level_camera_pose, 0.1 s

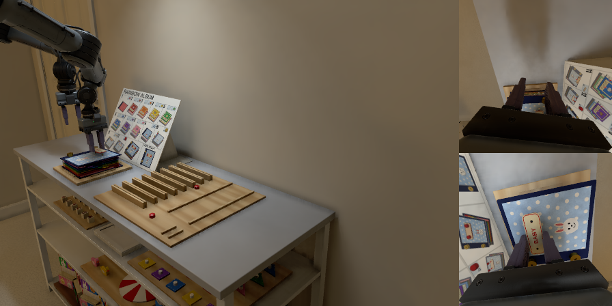R -530 469 1380, 5 100 -5, -71 0 -70, 30. L -664 392 1510, 0 100 0, 86 -1 51, 40. Base. Camera 555, 0 34 94, 100 1 0
R368617595505600495429500430030 L334598627500600500586499551040 B500500500

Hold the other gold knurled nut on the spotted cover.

R368618595505600495429500430027 L334598627500600500586500550040
